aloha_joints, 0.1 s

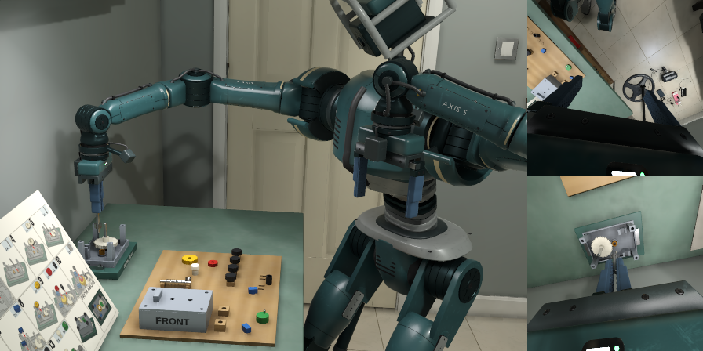R joints 97 48 -107 62 100 -81 53, 565 -400 149, 0 -1 -100, 64 77 0, 6. L joints 109 67 -79 130 115 -106 68, 308 248 314, 0 0 -100, 0 100 0, 110. Torso joints 364. Base. Camera 1094 943 671, -58 -76 -30, -80 59 3
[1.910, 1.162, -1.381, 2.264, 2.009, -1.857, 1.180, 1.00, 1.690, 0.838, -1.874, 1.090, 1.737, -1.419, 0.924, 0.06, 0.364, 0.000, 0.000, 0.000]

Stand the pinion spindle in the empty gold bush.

[1.918, 1.157, -1.376, 2.257, 2.019, -1.865, 1.182, 1.00, 1.663, 0.828, -1.916, 1.082, 1.749, -1.356, 0.921, 0.00, 0.360, 0.000, 0.000, 0.000]
